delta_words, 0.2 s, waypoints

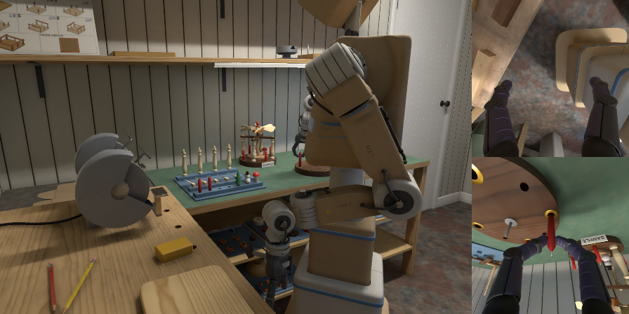R 330 388 1584, -4 87 49, -100 -2 -4, 7, tips 0 -10 146, 0 13 146. L 97 558 696, 0 100 0, 40 0 92, 126, tips 0 75 146, 0 -74 147. Base. Camera 1263, 0 24 97, 100 1 0

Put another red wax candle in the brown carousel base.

R down 4 close 7t500522488i500467481 L right 0 tipaway 0 B500500500
